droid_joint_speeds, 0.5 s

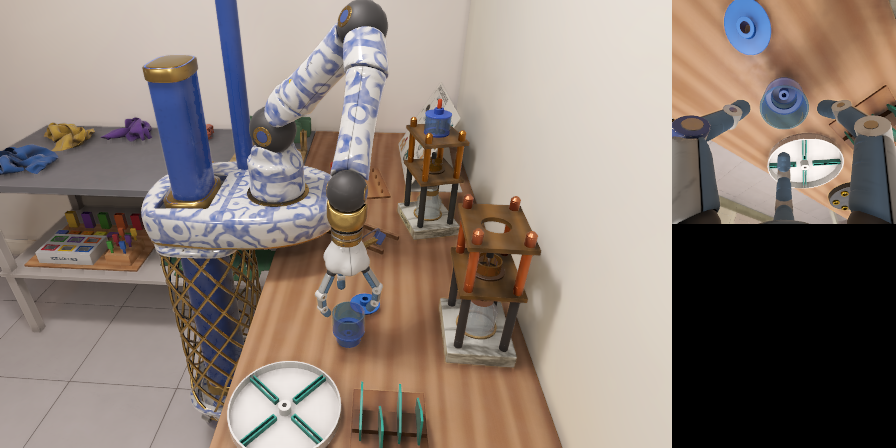R joints 18 39 -48 124 50 38 -26, 252 -321 121, 0 -1 -100, 25 -97 1, 85, tips 0 -51 147, 44 25 147, -44 25 147. Torso joints 586. Base. Camera 287 -1049 762, -6 85 -53, 100 7 -1

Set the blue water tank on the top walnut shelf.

[0.15, 0.13, 0.23, 0.01, 0.21, -0.17, -0.15, 0.40, 0.000, 0.000, 0.000, 0.000, 0.000, 0.000, 0.000, 0.000, 0.000, 0.000, 0.000, 0.000, 0.000]
